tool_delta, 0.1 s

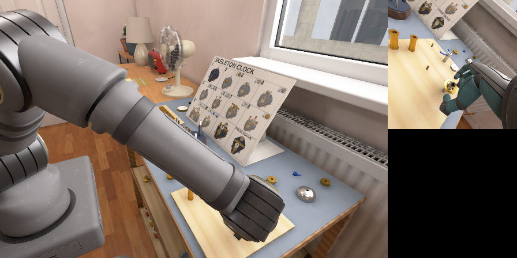R 121 394 276, -11 99 11, 72 0 69, 28, tips 13 11 90, 13 67 91, 5 37 63. Base. Camera 428, 0 50 87, 100 -1 0

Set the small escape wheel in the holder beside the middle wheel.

R500500501500500500498t500502500i500498500m500500501
